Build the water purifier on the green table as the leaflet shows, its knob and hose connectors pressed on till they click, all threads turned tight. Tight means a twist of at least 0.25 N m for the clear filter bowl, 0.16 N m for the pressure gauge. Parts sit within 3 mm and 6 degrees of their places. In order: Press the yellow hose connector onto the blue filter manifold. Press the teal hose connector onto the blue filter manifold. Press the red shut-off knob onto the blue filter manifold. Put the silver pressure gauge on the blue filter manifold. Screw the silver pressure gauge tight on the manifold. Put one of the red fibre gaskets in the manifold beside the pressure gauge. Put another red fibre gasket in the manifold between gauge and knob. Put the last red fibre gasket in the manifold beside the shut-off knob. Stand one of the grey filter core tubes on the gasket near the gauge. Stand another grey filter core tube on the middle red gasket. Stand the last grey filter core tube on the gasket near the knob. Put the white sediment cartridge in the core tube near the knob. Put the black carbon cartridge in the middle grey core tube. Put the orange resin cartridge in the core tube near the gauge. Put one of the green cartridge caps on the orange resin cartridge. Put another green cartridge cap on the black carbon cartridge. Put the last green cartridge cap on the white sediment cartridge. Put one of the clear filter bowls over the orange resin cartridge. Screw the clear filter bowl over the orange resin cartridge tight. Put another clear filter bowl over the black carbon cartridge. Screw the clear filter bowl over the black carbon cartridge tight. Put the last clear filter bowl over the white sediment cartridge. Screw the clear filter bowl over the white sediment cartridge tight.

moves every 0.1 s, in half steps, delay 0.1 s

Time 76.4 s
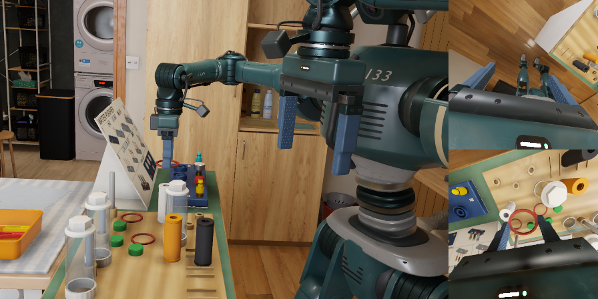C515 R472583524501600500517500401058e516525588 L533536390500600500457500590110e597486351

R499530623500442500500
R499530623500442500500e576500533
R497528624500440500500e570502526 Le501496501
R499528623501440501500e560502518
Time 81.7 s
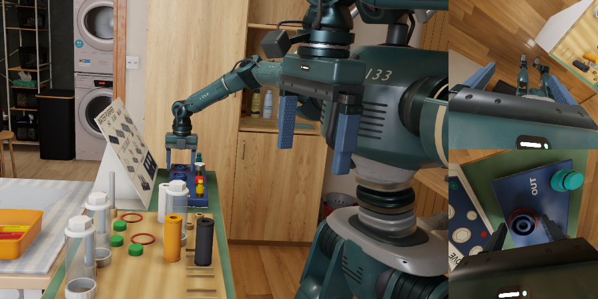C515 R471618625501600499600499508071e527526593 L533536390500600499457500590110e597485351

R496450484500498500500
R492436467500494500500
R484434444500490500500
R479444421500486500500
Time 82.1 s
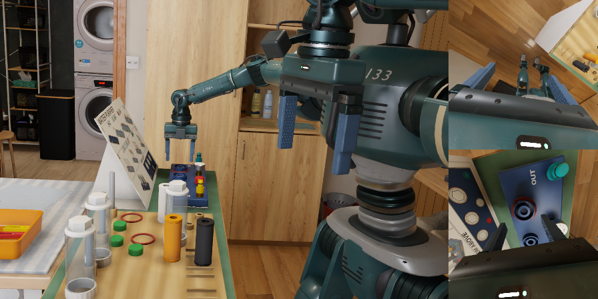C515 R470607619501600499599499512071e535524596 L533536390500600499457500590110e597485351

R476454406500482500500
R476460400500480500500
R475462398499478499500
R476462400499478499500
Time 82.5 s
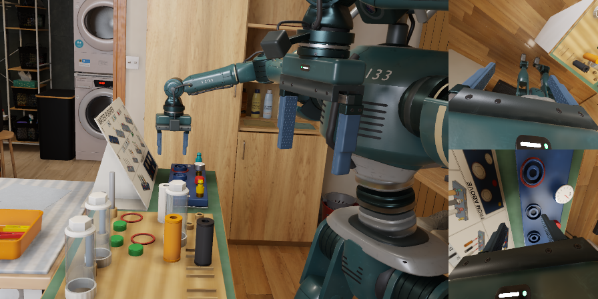C515 R464597598501600500597499526071e536522596 L533536390500600499457500590110e597485351

R476464400500476500500
R476464400500476500500
R475462401499476499500
R475462398497476500500
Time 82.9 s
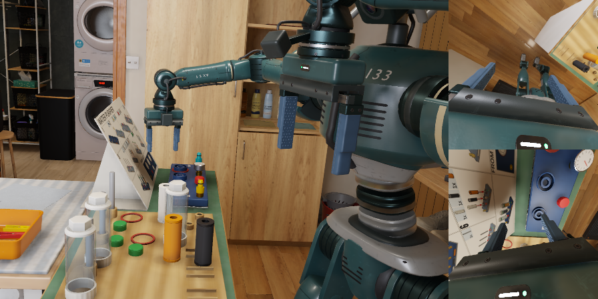C515 R458588574501600500589499545071e530523594 L533536390500600499457501590110e597485351

R475468398499476501500
R475474398500476500500
R475482398500478500500
R473492394499478499500
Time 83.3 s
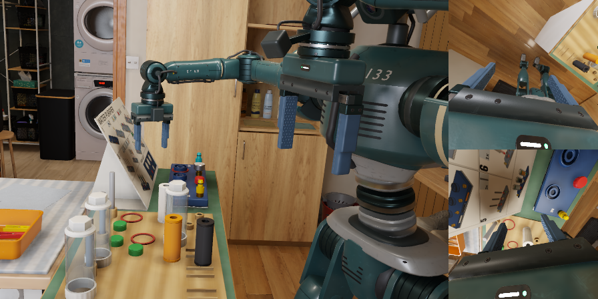C515 R453583552501600500581499559071e520524590 L533536390500600499457500590110e597485351

R475500393499478499500
R476512397500480500500
R479544418500486500500
R485576446500490500500
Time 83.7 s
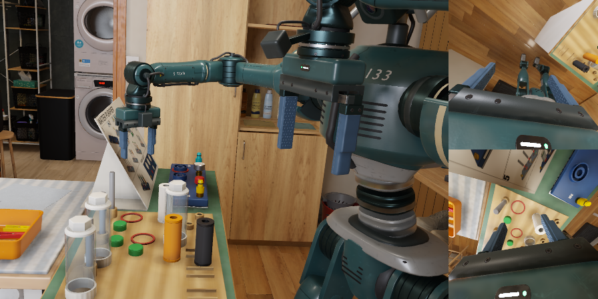C515 R448589533501600501572498569071e506527581 L533536390500600499457500590110e597485351

R494598473
R498604491e488518487
R500598500e489514488
R500582500499500501500
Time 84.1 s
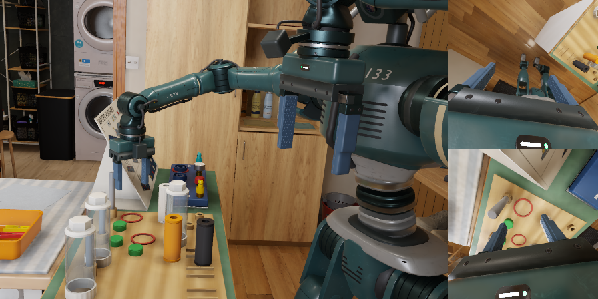C515 R448610531501600500571499570071e502531576 L533537390500600499457500590110e597485351

R500560500
R501538501
R501518501
R500506500
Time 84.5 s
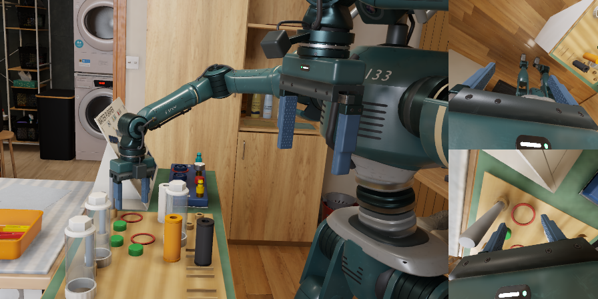C515 R448617531501600500571499570071e501533575 L533536390500600499457500590110e597486351

hold
hold
R500512500
R500524500
R500534500
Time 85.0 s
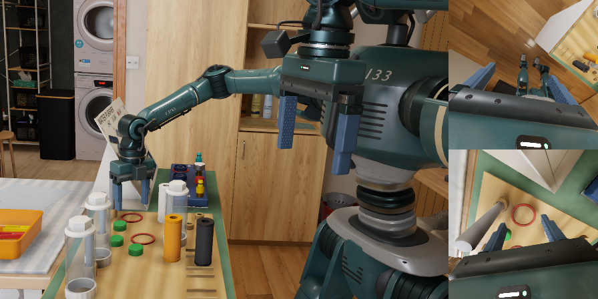C515 R448619531501600500571499570071e500534574 L533536390500600499457500590110e597486351

R500536500
R500530503
R500518500
hold
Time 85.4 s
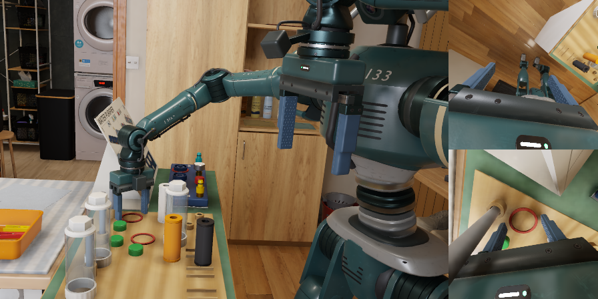C515 R448626531501600500571499570071e499537573 L533536390500600499457500590110e597486351

R500502500
R500500500500500500480
hold
R500500500
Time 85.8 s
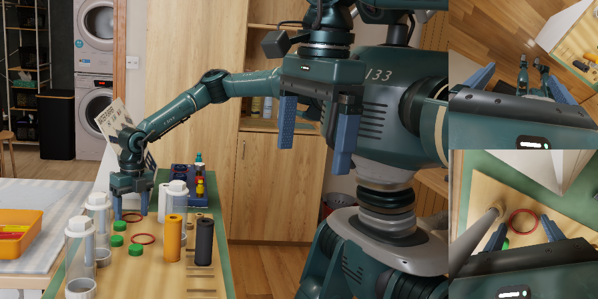C515 R448626531501600500571499570064e499537573 L533536390500600499457500590110e597486351

hold
hold
hold
R500486500500500500490
R500470500
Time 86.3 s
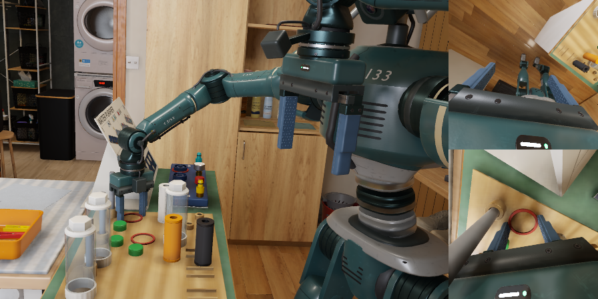C515 R448625531501600500571499570059e499536573 L533536390500600499457500590110e597486351

R499446499
R500428500
R500412500
R501400501
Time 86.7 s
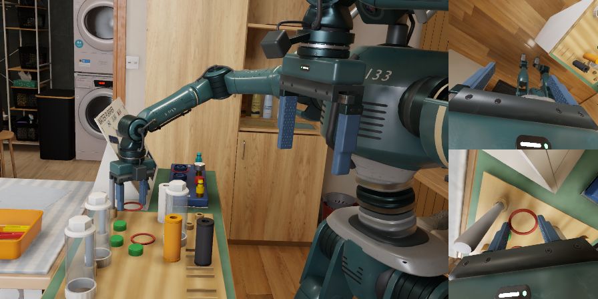C515 R448613531501600500571500570058e502532576 L533536390500600499457500590110e597486351

R503396506
R506404519
R518430549
R528460578
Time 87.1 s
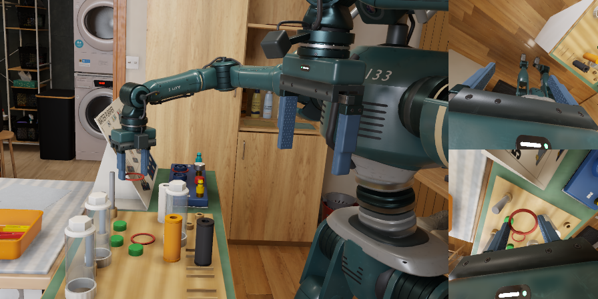C515 R449592533501600500571500570058e508527582 L533536390500600499457500590110e597486351

R533490595
R535512598
R533528598
R533536595
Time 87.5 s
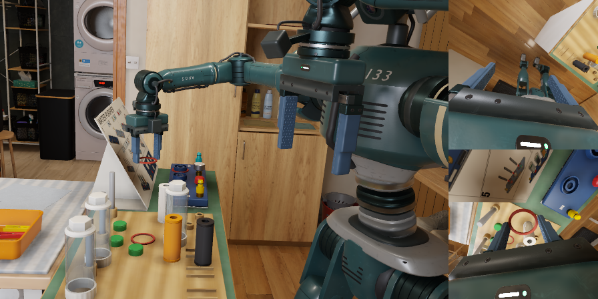C515 R457592556501600500571499570058e521524591 L533536390500600499457500590110e597486351

R531540593
R533542592e549494521
R533542592e543498517
R533542592
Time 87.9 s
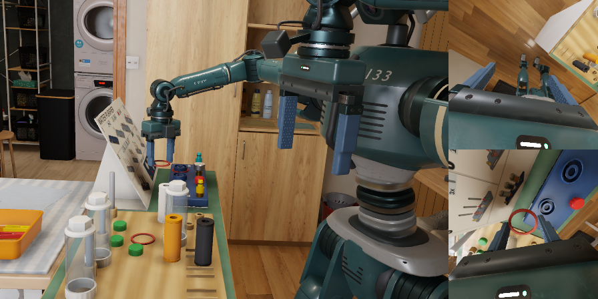C515 R464601575501600500571499570058e532522595 L533536390500600500457500590110e597486351

R531542591
R531542591
R529536582
R524530568
